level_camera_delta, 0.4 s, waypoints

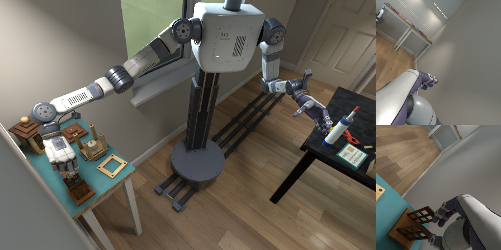R -387 681 417, -12 96 -26, 77 -7 -63, 20, tips 15 29 125, 23 65 125, 6 64 125, -10 40 66, -21 39 59. L 517 496 569, -55 13 -83, -83 1 55, 96, tips 15 12 123, 21 -106 124, 4 -106 125, -13 -107 122, -28 -104 102. Base. Camera 815, 6 70 71, 100 -8 0

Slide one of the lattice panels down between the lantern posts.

R500530499500500500501t500500499i500500500m500500499r500500500l500500501 L500500500 B500500500
